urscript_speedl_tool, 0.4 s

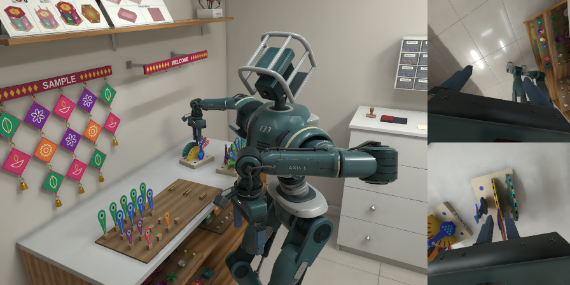R -123 725 1884, -4 100 -4, -73 0 68, 24. L 71 551 725, 0 100 0, -36 0 93, 110. Base. Camera 1632, -1 37 93, 100 3 0

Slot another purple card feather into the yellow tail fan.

speedl(in_tool([0.118, -0.013, -0.047, 0.00, -0.02, -0.08]), a=5) # right
rq_move(198) # right
speedl(in_tool([0.000, 0.000, 0.000, 0.00, 0.00, 0.00]), a=5) # left
rq_move(0) # left
set_base([0.000, 0.000, 0.000])
